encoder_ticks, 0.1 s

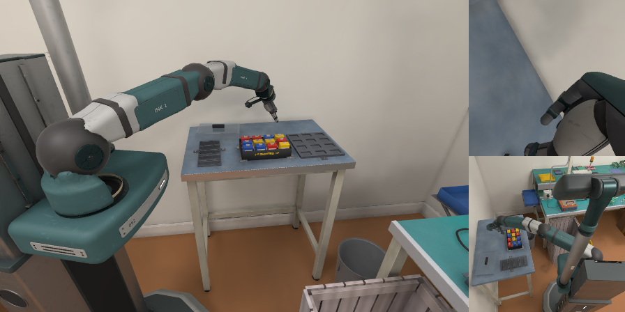R joints -65 74 33 28 -41, 413 747 90, 46 6 -89, -12 99 0, 17, tips 15 24 125, 15 69 126, 7 43 74. Torso joints 616. Base. Camera 430 -335 497, -17 85 -49, 98 18 -3
1303,2893,2422,2366,1583,17,15,24,125,15,69,126,7,43,74,616,0,0,2048

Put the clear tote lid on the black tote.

1303,2892,2424,2365,1583,17,15,24,125,15,69,126,7,43,73,616,-48,0,2048
